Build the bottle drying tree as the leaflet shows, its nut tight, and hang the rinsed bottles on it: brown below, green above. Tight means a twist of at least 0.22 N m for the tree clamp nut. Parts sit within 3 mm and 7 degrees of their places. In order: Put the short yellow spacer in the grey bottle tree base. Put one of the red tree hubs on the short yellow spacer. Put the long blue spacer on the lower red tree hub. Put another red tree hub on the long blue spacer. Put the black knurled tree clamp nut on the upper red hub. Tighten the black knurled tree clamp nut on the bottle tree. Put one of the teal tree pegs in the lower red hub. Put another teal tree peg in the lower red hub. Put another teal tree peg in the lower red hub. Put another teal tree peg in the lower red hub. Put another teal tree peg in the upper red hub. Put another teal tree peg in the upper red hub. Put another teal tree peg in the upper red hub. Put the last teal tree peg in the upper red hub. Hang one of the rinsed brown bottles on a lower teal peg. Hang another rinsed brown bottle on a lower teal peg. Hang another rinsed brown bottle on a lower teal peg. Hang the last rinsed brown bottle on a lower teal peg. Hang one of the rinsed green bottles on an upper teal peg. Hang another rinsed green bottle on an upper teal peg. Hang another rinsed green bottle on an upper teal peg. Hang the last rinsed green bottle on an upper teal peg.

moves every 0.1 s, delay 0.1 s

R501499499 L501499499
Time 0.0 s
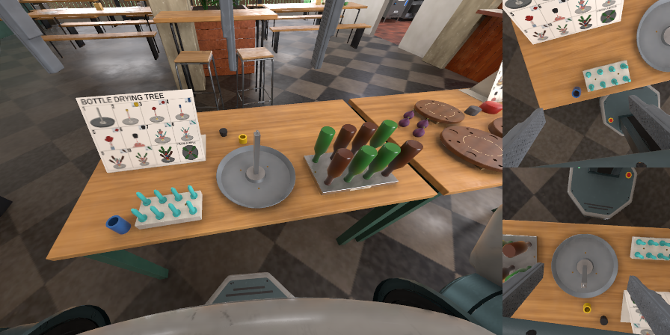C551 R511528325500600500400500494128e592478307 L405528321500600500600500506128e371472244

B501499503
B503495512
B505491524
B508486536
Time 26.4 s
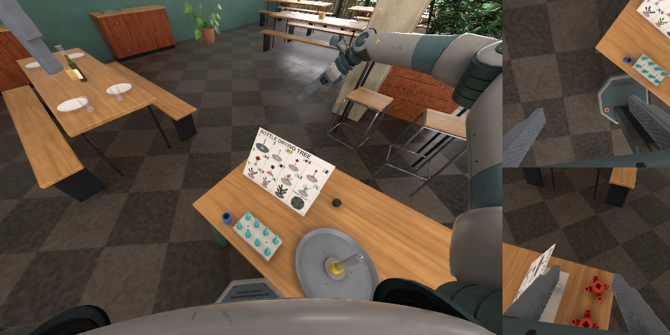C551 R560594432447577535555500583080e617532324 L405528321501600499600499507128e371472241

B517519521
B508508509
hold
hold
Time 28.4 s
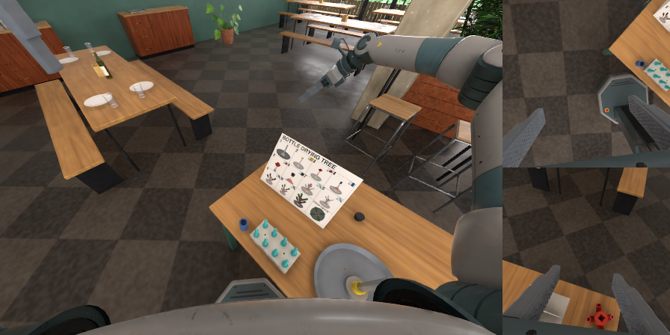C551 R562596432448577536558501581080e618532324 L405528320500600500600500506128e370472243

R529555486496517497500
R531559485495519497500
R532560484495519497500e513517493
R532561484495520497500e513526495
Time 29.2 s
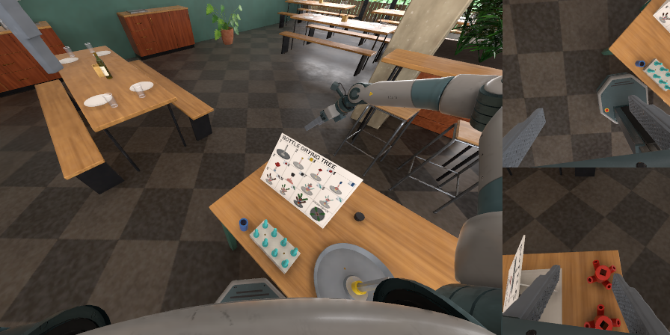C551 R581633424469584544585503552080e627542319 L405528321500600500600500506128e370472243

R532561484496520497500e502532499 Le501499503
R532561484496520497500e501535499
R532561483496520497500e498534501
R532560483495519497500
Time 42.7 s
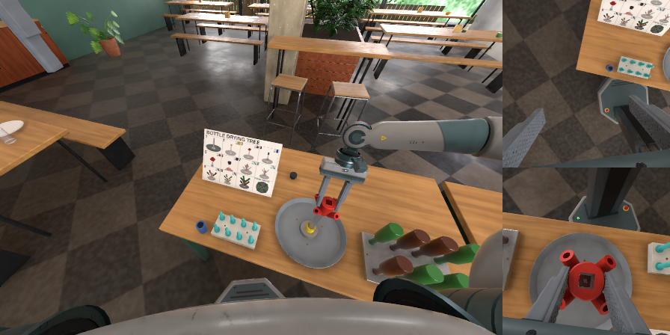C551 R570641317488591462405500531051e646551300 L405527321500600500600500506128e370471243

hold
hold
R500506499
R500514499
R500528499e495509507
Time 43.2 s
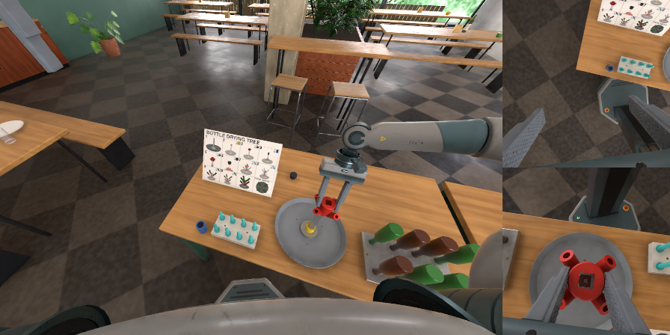C551 R570642317488591462405500531051e646551300 L405527321500600500600500507128e370471243

R500539499500501500500
R500549499
R500554499
R500556499
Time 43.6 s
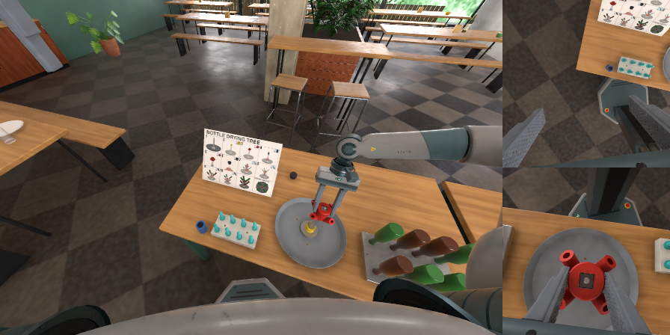C551 R570654317487591461405501532051e644555303 L405527321500600500600500507128e370471243

R500556499e487527511
R500553499e486526511
R500549499e486525510
R500540499e489522507
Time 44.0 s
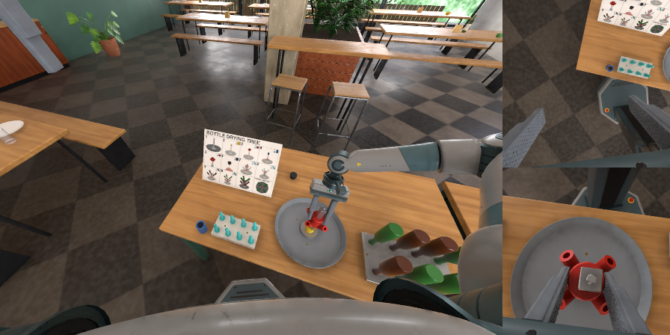C551 R569673317487591461405501532051e640565306 L405527321500600500600500506128e370472243

R500530499e491516506
R501520499
R500514499
hold
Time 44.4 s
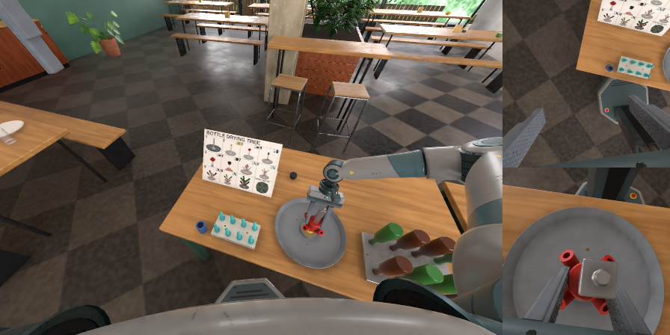C551 R570683317487591461405500532051e637571308 L405528321500600500600500507128e370472243

hold
hold
hold
hold
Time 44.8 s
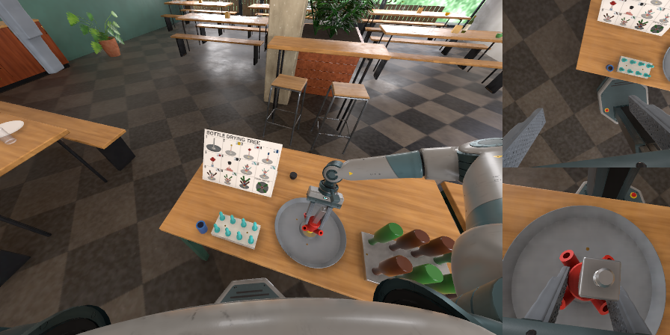C551 R570684318487591461405500532051e637571309 L405528321500600500600500506128e370472244

R500502499500500500515
hold
R500500499
R501496500
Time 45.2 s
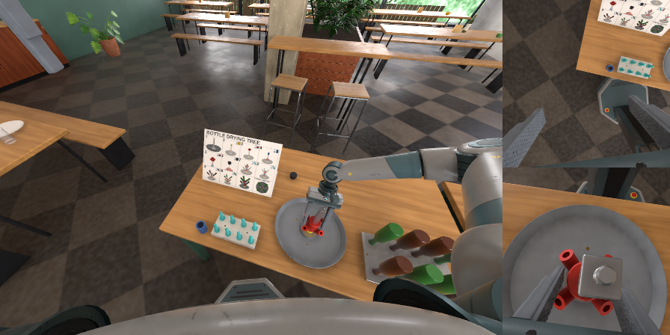C551 R570684317487591461405500532066e637572308 L405527321500600500600500507128e370472243

R501492501
R502487505
R505478514
R508470524
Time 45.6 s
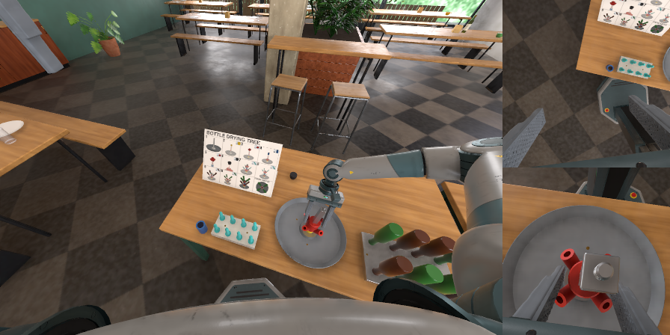C551 R570682318487591461405500532066e637571308 L405527321500600500600500506128e370472243

R510468531
R509470533
R502476528500502500500
R491480521500504500500
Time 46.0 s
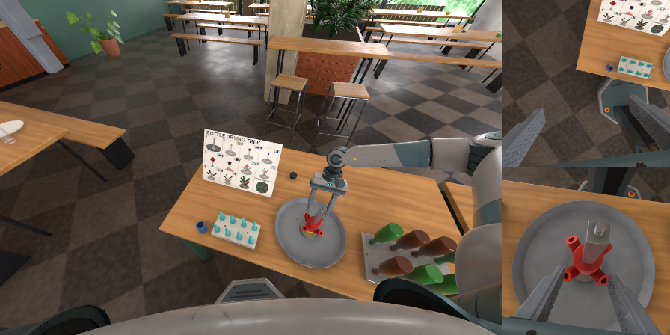C551 R573673328487591461405500532066e638566308 L405527321500600500600500507128e370472243

R471484512500508500500e486494515
R453485506500513499500e480496520
R437487502500516500500e476498523
R429488498500519500500e472501525
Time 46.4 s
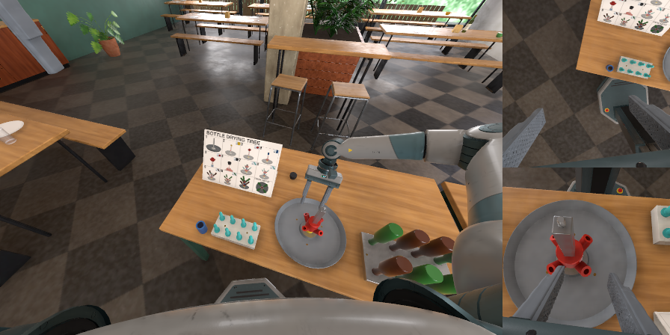C551 R564668333484591463409501541066e635564312 L405528321500600500600500506128e370472243

R425490495500519500500e469502526
R424490494500520500500e467502526
R424491493500520501500
R424491492500520501506
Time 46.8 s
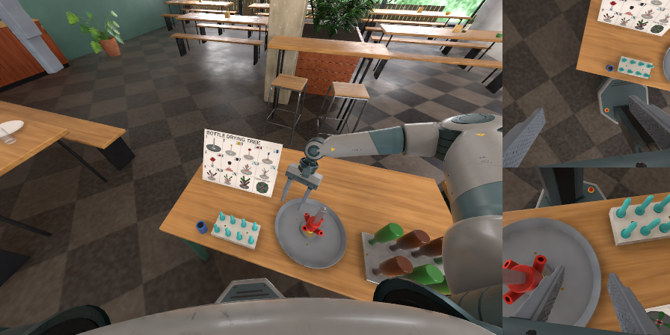C551 R540665332477592467419501559066e626564320 L405528321500600500600500506128e370472243

R424492491500520501500
R424493491500519501500e455504526
R424494491501519501500
R425495491501519501500
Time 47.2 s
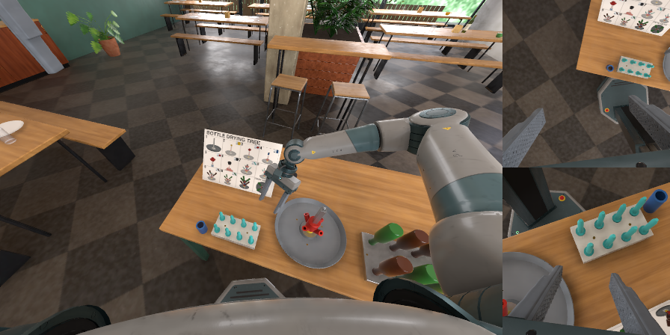C551 R516662330470591473434501575072e613565328 L405528321500600500600500507128e370471243

R425497491500519501500
R425500491500519501500e443509520
R425504491500519501500e438511518
R426507491500518501500
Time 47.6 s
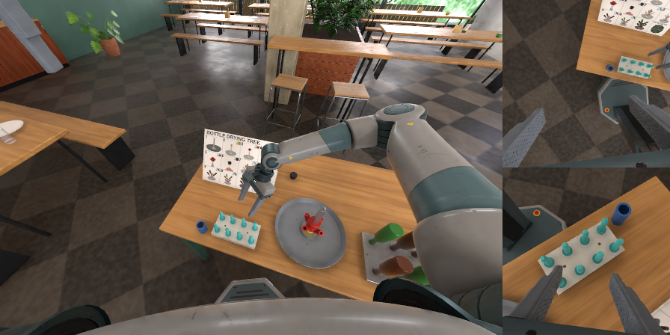C551 R492662327465592479451501587072e596567336 L405527321500600500600500506128e371472243

R427513491500517500500
R429518491501516501500
R432526491501515501500
R437532491501513501500
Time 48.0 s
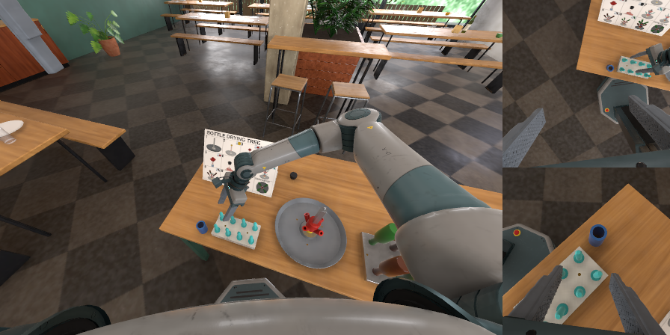C551 R469667325462592486468501595072e576573340 L405528321500600500600500506128e371472243

R448536492501510501500e448535492
R460536493501507501500
R474531495
R485523496
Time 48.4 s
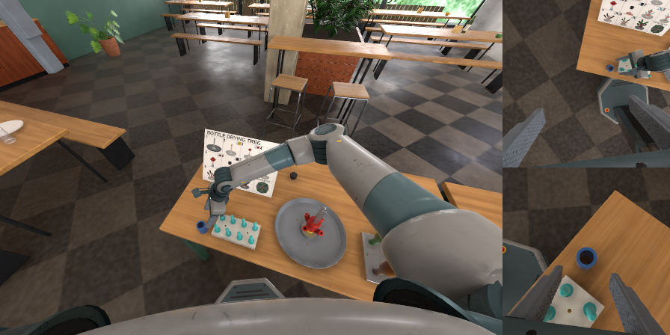C551 R452678323461591490478501598072e558584339 L405528321500600500600500506128e371471243

R493513498
R498506499
R500502499500500500500
hold
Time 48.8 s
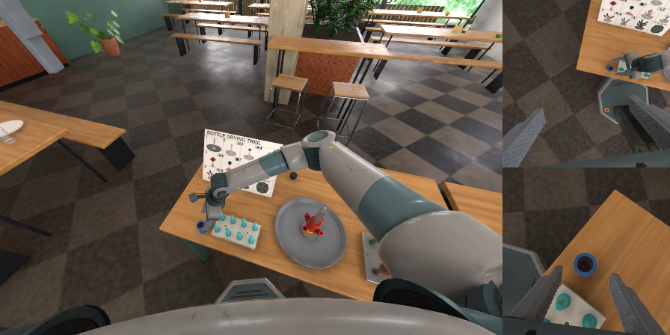C551 R449683322460591491479500598072e554589337 L405528321500600500600500506128e371471243

hold
hold
R499503498
R497507497
R492517495
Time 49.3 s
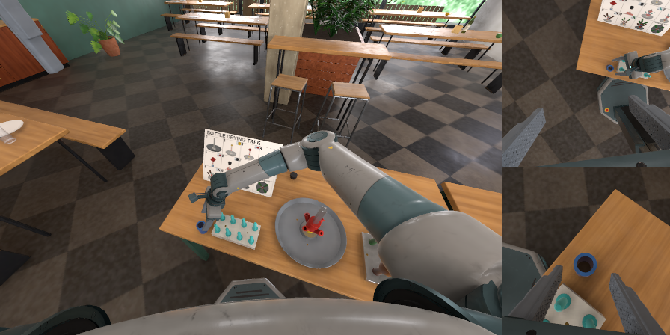C551 R449683322460591491479501598072e554589337 L405528321500600500600500507128e371471243

R488524494
R486529493
R487529495
R490524496
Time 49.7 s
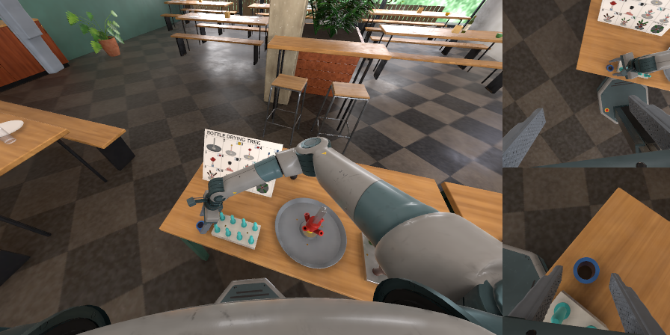C551 R445690321461591491479501598072e549594334 L405528321500600500600500507128e371471243

R493517498
hold
hold
hold
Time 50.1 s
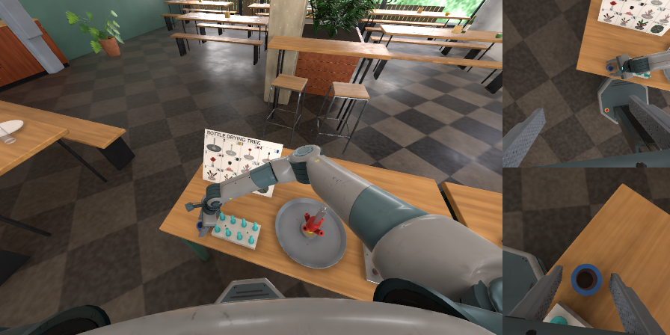C551 R442696320460591491479501598072e546599332 L405528321500600500600500507128e371471243

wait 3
R502499499
hold
hold
R502499499501500500460
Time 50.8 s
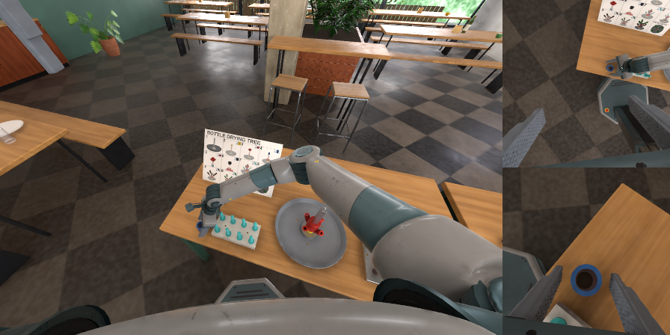C551 R442697320460591491479501598072e546599331 L405528321500600500600500506128e371471243

R501499499501500500460
R501499499500500500460
hold
hold
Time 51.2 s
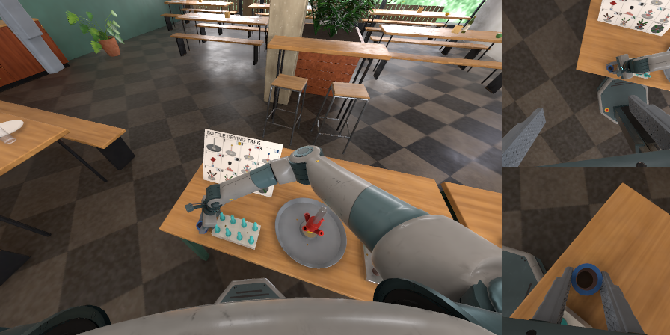C551 R442697320460591491479500598041e546599331 L405528321500600500600500506128e371471243

hold
hold
hold
R501493499
R501484499
